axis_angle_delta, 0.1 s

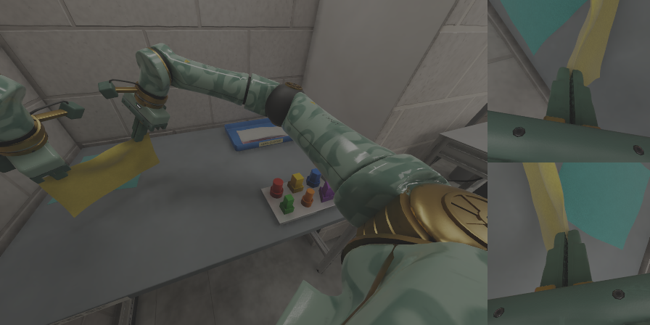R 706 -128 182, 40 41 -82, 86 15 49, 2. L 674 47 176, 49 7 -87, -86 -14 -50, 2. Base. Camera 204 -59 417, 55 -54 -63, -70 -71 0

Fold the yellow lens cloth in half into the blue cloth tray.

right position: 0.0 -0.1 0.0; rotation: 0.93 -0.24 0.29 0.1; gripper: 0.0
left position: 0.0 -0.1 0.0; rotation: 0.73 -0.39 0.56 0.1; gripper: 0.0
base: 0.9 -0.8 -2.3
